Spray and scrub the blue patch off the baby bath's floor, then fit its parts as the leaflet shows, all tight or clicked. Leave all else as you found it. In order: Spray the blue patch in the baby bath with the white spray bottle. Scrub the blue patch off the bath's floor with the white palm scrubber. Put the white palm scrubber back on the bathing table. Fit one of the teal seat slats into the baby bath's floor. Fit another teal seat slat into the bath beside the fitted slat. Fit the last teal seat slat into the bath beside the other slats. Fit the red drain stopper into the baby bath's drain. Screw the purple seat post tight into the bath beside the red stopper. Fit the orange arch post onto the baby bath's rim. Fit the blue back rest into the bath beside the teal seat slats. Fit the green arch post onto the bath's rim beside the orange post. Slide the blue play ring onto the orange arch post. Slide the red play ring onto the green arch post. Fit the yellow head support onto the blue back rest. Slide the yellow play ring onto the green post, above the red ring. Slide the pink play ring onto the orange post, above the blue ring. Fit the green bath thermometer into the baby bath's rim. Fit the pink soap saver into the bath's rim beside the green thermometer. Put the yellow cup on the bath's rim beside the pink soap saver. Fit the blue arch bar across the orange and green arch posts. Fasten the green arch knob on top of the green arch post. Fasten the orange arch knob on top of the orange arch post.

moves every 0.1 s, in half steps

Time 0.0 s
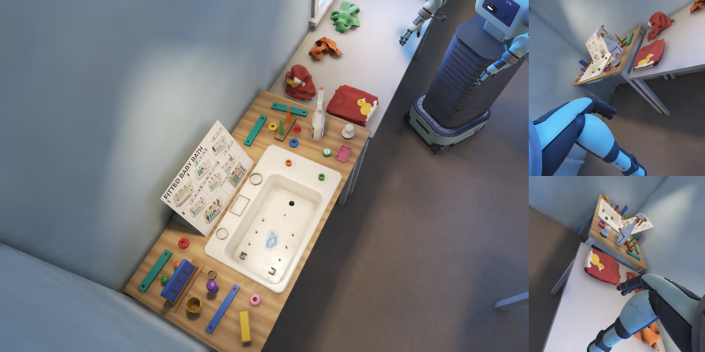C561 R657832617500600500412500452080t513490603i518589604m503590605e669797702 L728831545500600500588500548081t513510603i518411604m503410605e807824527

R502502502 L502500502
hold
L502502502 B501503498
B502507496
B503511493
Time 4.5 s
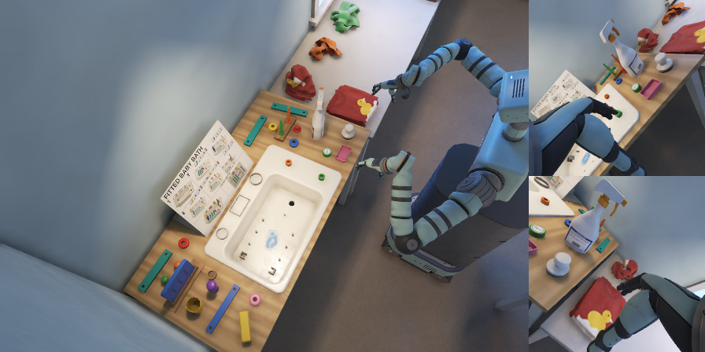C561 R610832526500600500416500554080t513490603i518589604m503590605e691797557 L582831429500600500584500446081t513510603i518411604m503410605e604824351

B521562461
B520561461
B520559462
B519558463
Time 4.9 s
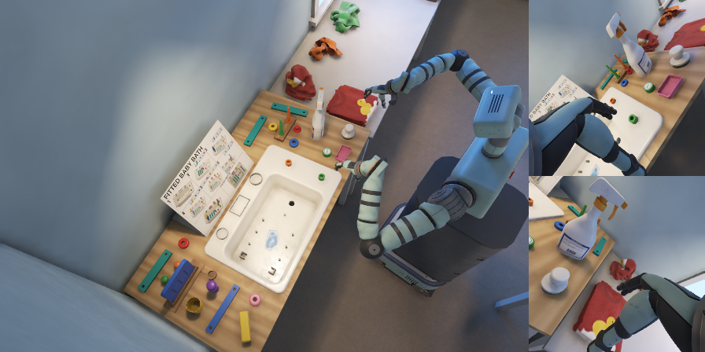C561 R600831520500600500423500564080t513490603i518589604m503590605e684797541 L560831427500600500577500436081t513510603i518411604m503410605e572824348

B518556465
B518554466
B518552467
B516549469
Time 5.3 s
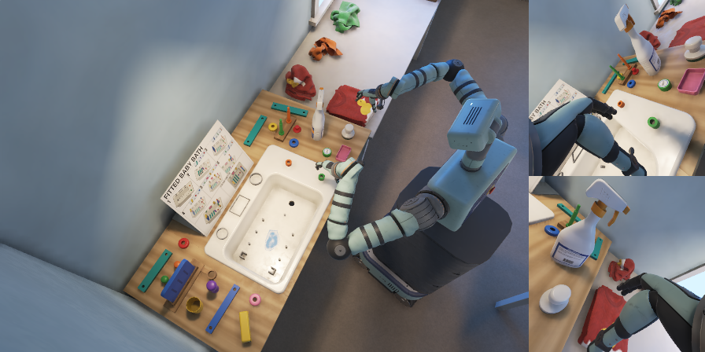C561 R589831516500600500430500572080t513490603i518589604m503590605e675797528 L540831428500600500570500428081t513510603i518411604m503410605e543824347

B515547470
B515544472
B514542473
B512540475
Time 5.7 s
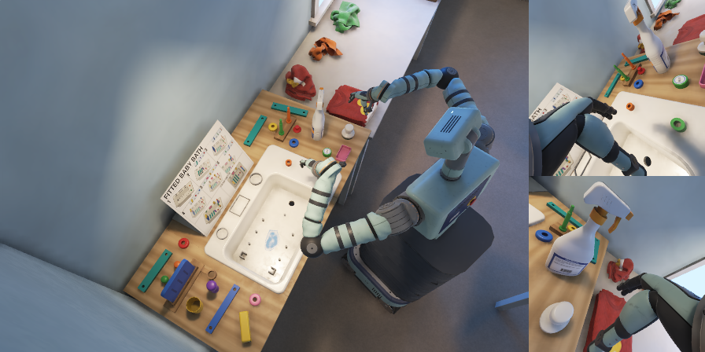C561 R581832514500600500437500578080t513490603i518589604m503590605e667797518 L523831430500600500563500422081t513510603i518411604m503410605e520824350

B511537477
B511533479
B510531480
B509528482
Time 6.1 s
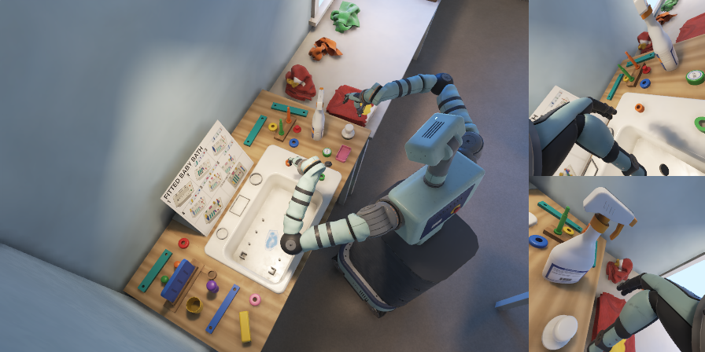C561 R574832512500600500442500582080t513490603i518589604m503590605e661797510 L511831433500600500557500418081t513510603i518411604m503410605e502824353

B508525484
B507522486
B506519488
B505515490
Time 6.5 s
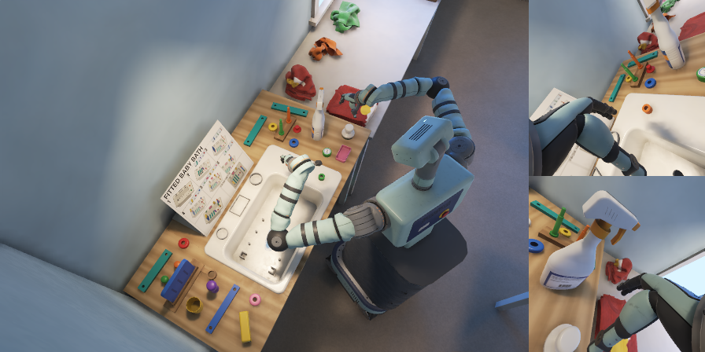C561 R570832512500600500446500584080t513490603i518589604m503590605e656797506 L504831435500600500554500416081t513510603i518411604m503410605e491824355

B503512493
B502509495
B502506496
hold
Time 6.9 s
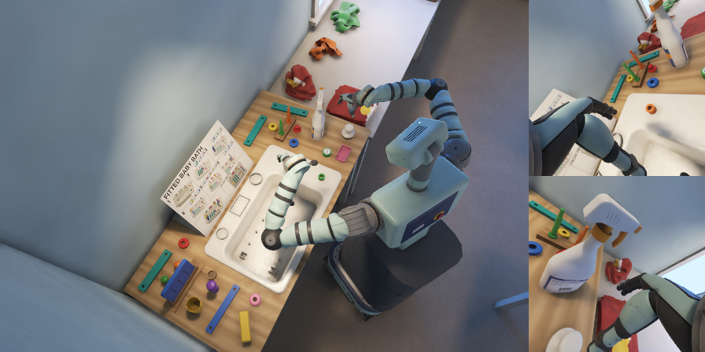C561 R568832511500600500448500585080t513490603i518589604m503590605e654797504 L500831436500600500552500415081t513510603i518411604m503410605e486824357

hold
hold
hold
hold
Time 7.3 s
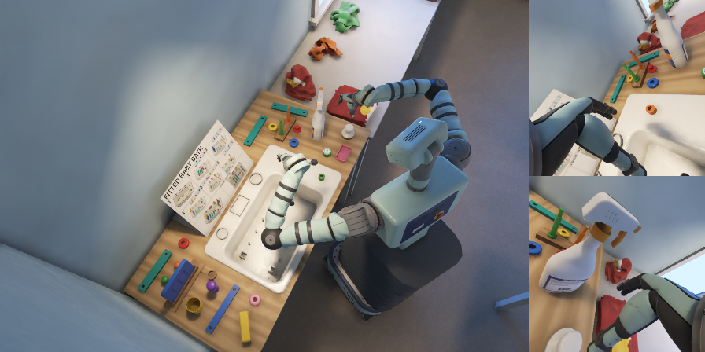C561 R568832512500600500448500585080t513490603i518589604m503590605e654797504 L500831436500600500552500415081t513510603i518411604m503410605e486824357

hold
R498476491497498505500t500501500i500499500m500499500
R495446485494494509500
R494424480491492512500
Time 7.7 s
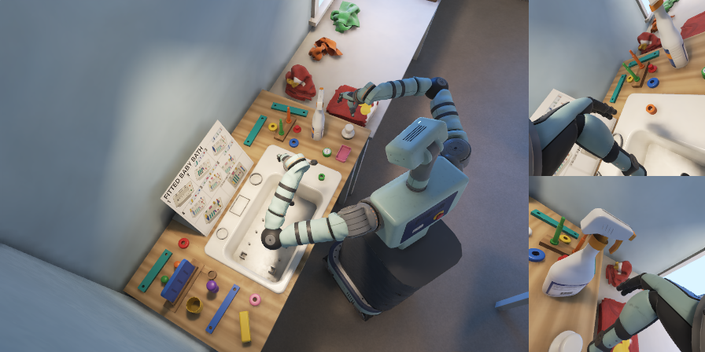C561 R567828510498600498447500585080t513490603i518588605m503589605e654794504 L500831436500600500552500415081t513510603i518411604m503410605e486824357

R493412476488492516500
R491404474488492518500
R489402475488490518500
R488406481486492519500
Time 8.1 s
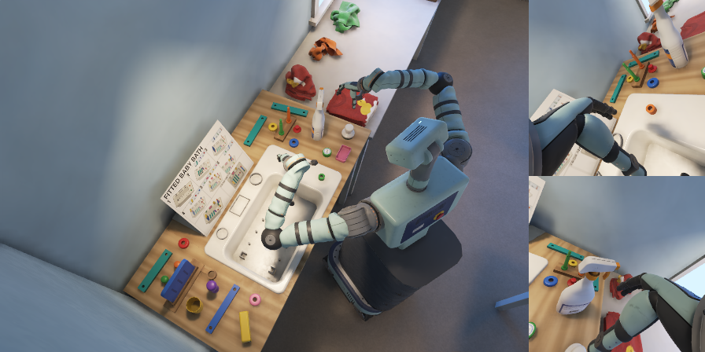C561 R564805504485598488440500580080t513491603i518588604m503589605e655786503 L500831436500600500552500415081t513510603i518411604m503410605e486824357

R489418494485496523500
R491460523484504525500
R493508552484510525500
R498548567489516522500
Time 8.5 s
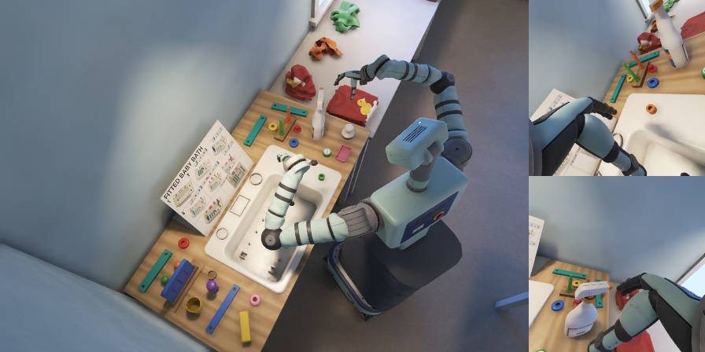C561 R560795508467592477442499581080t513491603i518588604m503589605e657787503 L500831436500600500552500415081t513510603i518411604m503410605e486824357

R501570572492518517500e514568509
R501576570495518513500
R502578568495520513500
R502578566495520513500
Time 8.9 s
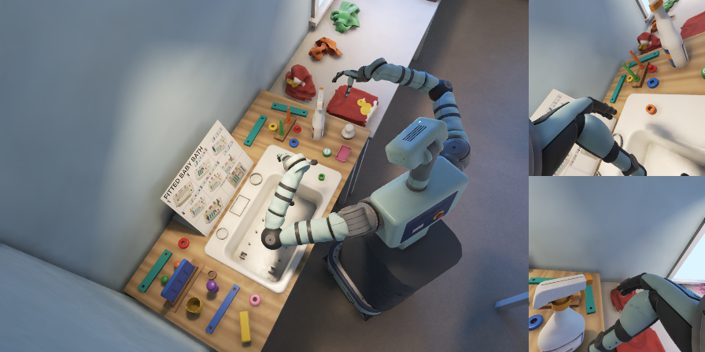C561 R560810525454586478454498589080t513491603i518588604m503589605e661801504 L500831437500600500552500415081t513510603i518411604m503410605e486824357

R500578566495518513500
R500578567495520513500
R501576564495522515500
R499564541494526519500
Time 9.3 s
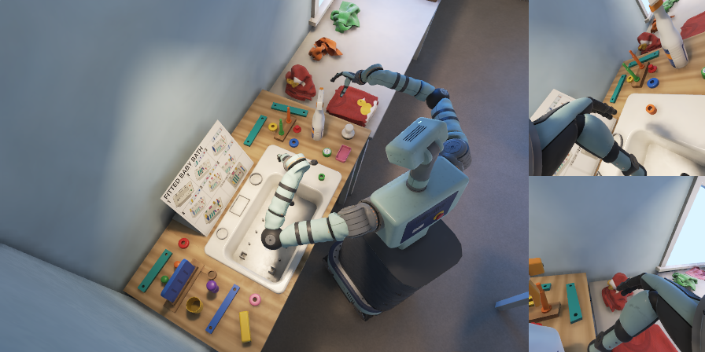C561 R559827540442579482468498595080t513491603i518588604m503589605e661813503 L500831436500600500552500415081t513510603i518411604m503410605e486824357

R495544513493528521500
R494520482495528522500
R494498454497526522500
R492478431499526522500
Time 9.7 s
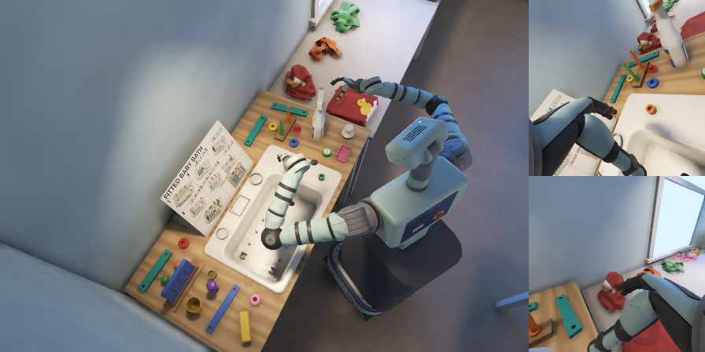C561 R557832540429569491487499599080t513491603i518588604m503589605e663822502 L500831437500600500552500415081t513510603i518411604m503410605e486824357

R491464416499526524500
R491456410499526524500
R489458408499526522500
R491462418500522520500e441544481
